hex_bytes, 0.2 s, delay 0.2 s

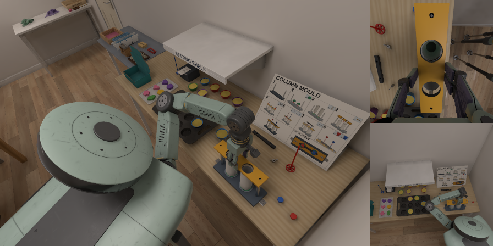R 91 760 451, 0 100 0, -80 0 -60, 57. Base. Camera 1764, -13 73 67, 98 18 0

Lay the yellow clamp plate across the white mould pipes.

7FF7FE84F80080080099F800800800
